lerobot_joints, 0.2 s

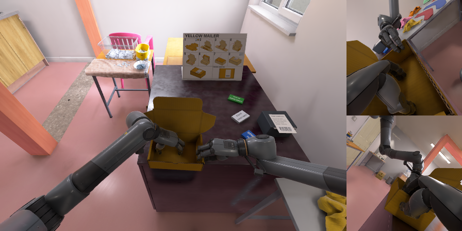R joints 30 73 -72 101 -9 42 53, 438 -124 908, 6 56 -82, 10 82 57, 9, tips 17 42 121, 25 67 124, 6 68 124, -14 43 56. L joints 22 28 -37 108 57 -72 -39, 489 15 879, 7 -2 -100, -6 100 -2, 71, tips 17 -3 123, 28 -90 124, 6 -90 125, -13 -41 66. Torso joints 719. Base. Head 0 46. Camera 130 0 1476, 70 0 -72, 0 -100 0
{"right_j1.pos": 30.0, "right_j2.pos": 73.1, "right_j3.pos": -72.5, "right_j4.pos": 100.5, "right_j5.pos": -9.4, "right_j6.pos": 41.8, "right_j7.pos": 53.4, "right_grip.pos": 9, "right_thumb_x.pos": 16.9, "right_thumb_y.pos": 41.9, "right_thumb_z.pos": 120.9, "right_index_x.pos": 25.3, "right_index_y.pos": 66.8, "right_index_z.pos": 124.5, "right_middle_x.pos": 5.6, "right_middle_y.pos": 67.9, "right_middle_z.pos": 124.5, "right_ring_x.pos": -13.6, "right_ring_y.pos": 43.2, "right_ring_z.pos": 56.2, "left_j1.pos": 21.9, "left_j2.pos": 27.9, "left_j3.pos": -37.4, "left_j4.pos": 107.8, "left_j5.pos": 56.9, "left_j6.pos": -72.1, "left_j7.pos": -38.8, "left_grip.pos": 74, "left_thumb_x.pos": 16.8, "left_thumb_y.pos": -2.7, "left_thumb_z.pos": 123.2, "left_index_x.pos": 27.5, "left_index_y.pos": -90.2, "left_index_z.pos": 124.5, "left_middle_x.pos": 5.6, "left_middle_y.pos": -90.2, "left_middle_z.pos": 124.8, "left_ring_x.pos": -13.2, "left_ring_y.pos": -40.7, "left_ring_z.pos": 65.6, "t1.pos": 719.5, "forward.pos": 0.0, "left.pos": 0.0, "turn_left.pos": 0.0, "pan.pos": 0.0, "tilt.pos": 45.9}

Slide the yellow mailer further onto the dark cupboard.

{"right_j1.pos": 29.6, "right_j2.pos": 73.2, "right_j3.pos": -72.0, "right_j4.pos": 100.5, "right_j5.pos": -8.9, "right_j6.pos": 42.2, "right_j7.pos": 53.0, "right_grip.pos": 0, "right_thumb_x.pos": 21.7, "right_thumb_y.pos": 65.8, "right_thumb_z.pos": 109.0, "right_index_x.pos": 24.4, "right_index_y.pos": 49.9, "right_index_z.pos": 118.7, "right_middle_x.pos": 5.6, "right_middle_y.pos": 50.3, "right_middle_z.pos": 115.3, "right_ring_x.pos": -13.5, "right_ring_y.pos": 43.3, "right_ring_z.pos": 56.1, "left_j1.pos": 21.6, "left_j2.pos": 27.9, "left_j3.pos": -37.6, "left_j4.pos": 107.2, "left_j5.pos": 56.9, "left_j6.pos": -71.6, "left_j7.pos": -39.4, "left_grip.pos": 73, "left_thumb_x.pos": 16.8, "left_thumb_y.pos": -3.9, "left_thumb_z.pos": 123.5, "left_index_x.pos": 27.5, "left_index_y.pos": -89.4, "left_index_z.pos": 125.4, "left_middle_x.pos": 5.6, "left_middle_y.pos": -90.4, "left_middle_z.pos": 124.8, "left_ring_x.pos": -13.2, "left_ring_y.pos": -40.7, "left_ring_z.pos": 64.9, "t1.pos": 719.3, "forward.pos": 0.0, "left.pos": 0.0, "turn_left.pos": 0.0, "pan.pos": 0.0, "tilt.pos": 45.9}
